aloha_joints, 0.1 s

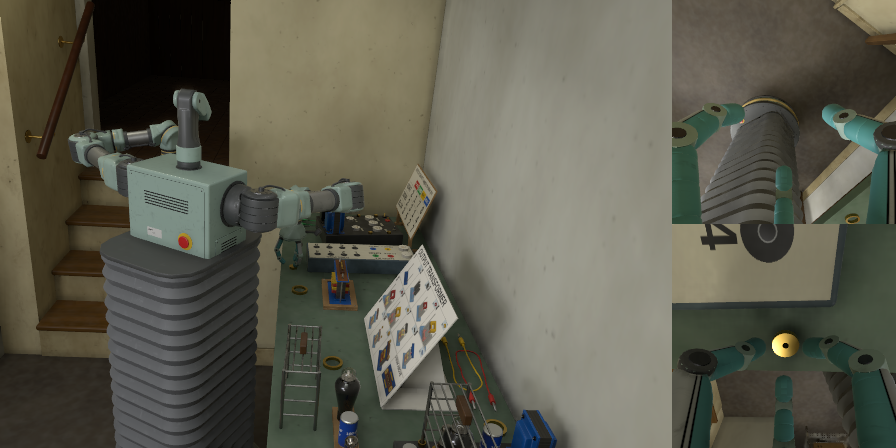R joints 86 19 -106 92 -120 86 49, 496 -62 884, 0 0 -100, -100 -2 0, 40, tips 0 -28 147, 25 14 146, -24 14 147. L joints 91 75 -83 116 -127 120 1, 398 401 1049, 1 0 -100, 100 0 1, 81, tips 0 48 146, 42 -25 146, -42 -24 147. Torso joints 419. Base. Camera -1159 -1000 1779, 84 39 -36, 45 -89 8
[1.595, 1.301, -1.447, 2.026, -2.220, 2.087, 0.016, 0.57, 0.000, 0.048, 0.146, 0.042, -0.025, 0.146, -0.042, -0.024, 0.147, 1.494, 0.338, -1.854, 1.614, -2.099, 1.500, 0.848, 0.28, 0.000, -0.028, 0.147, 0.025, 0.014, 0.146, -0.024, 0.014, 0.147, 0.419, 0.000, 0.000, 0.000]

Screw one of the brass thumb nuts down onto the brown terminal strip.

[1.595, 1.301, -1.447, 2.027, -2.220, 2.087, 0.016, 0.57, 0.000, 0.048, 0.146, 0.042, -0.024, 0.146, -0.042, -0.024, 0.147, 1.460, 0.332, -1.863, 1.593, -2.119, 1.475, 0.854, 0.28, 0.000, -0.028, 0.147, 0.024, 0.014, 0.146, -0.025, 0.015, 0.146, 0.419, 0.000, 0.000, 0.000]
